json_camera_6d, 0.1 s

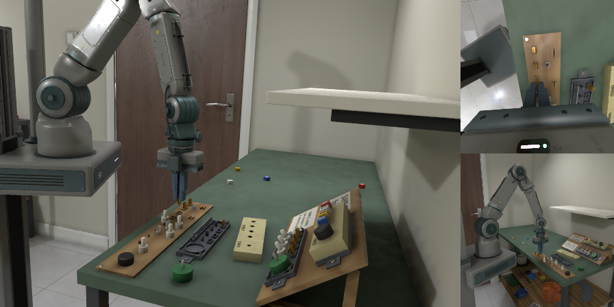R -132 110 946, -5 98 21, 95 11 -29, 5. Base. Camera 1164, 6 -98 -20
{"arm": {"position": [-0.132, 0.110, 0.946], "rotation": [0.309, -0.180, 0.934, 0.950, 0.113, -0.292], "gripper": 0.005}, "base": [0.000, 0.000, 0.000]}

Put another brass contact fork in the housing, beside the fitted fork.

{"arm": {"position": [-0.120, 0.092, 0.933], "rotation": [0.309, -0.180, 0.934, 0.950, 0.113, -0.292], "gripper": 0.000}, "base": [0.000, 0.000, -0.001]}
